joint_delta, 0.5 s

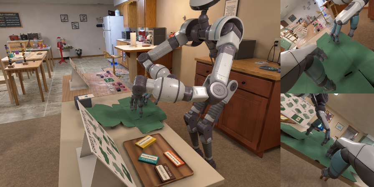R joints 81 28 -105 119 -12 -94 103, 586 45 29, 43 0 -90, 90 -2 43, 50, tips 21 23 153, 30 93 155, 6 93 154. L joints 62 30 -35 83 75 -85 -63, 730 153 43, 1 2 -100, 1 100 2, 100, tips 22 2 154, 30 -118 154, 6 -118 155. Torso joints 475. Base. Camera 1126 1207 586, -35 -87 -35, -93 38 -2

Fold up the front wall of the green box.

R505503510502513505492499t500501500i500500500m500501500 L489490494469494518473499t500500500i500500500m500500500
